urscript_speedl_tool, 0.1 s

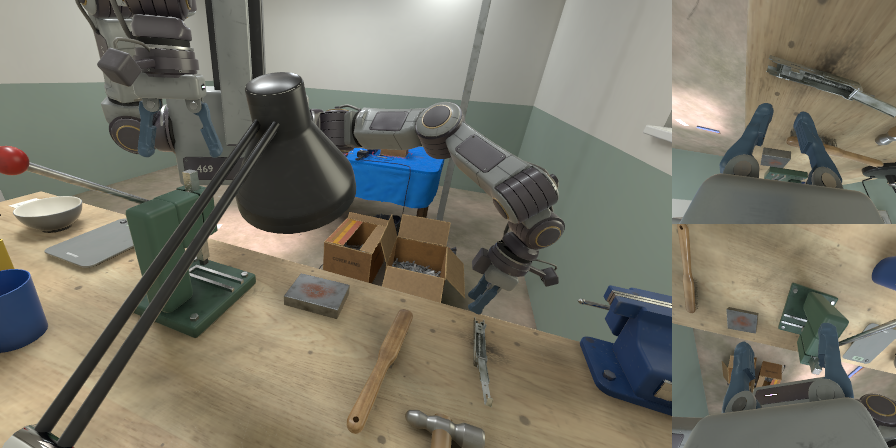R -203 106 428, 0 100 0, -99 0 -17, 72. L 291 383 480, -26 96 10, -35 0 -94, 25. Base. Camera 1356, 2 44 90, 100 -5 0

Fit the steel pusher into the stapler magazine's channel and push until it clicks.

speedl(in_tool([0.000, 0.000, 0.000, 0.00, 0.00, 0.00]), a=5) # right
rq_move(0) # right
speedl(in_tool([-0.128, 0.005, -0.074, -0.03, 0.42, 0.01]), a=5) # left
rq_move(42) # left
set_base([0.000, 0.000, 0.00])
